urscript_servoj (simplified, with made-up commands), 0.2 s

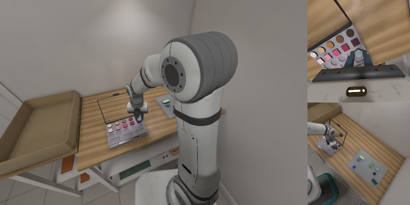R joints -27 13 121 0 46 32, 438 191 871, 1 0 -100, -9 -100 0, 26. Torso joints 372. Base. Camera 6 142 1408, 72 -7 -69, -9 -100 0
servoj([-0.4685, 0.2295, 2.1047, -0.0036, 0.7984, 0.5633])
rq_move(194)
set_torso([0.372])
set_base([0.000, 0.000, 0.0000])

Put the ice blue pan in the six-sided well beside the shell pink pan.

servoj([-0.5985, 0.2489, 2.0772, 0.0112, 0.8080, 0.7268])
rq_move(205)
set_base([0.000, 0.000, 0.0003])
